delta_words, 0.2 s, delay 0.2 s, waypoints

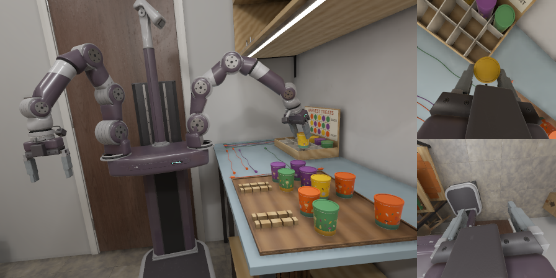R -541 217 676, 0 100 0, -99 0 -17, 94. L 422 215 991, 35 91 20, 51 -1 -86, 54. Base. Camera 347, -2 20 98, 100 8 0

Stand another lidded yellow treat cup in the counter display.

R right 0 L right 18 away 101 tipaway 1 ccw 3 close 2 B500500500
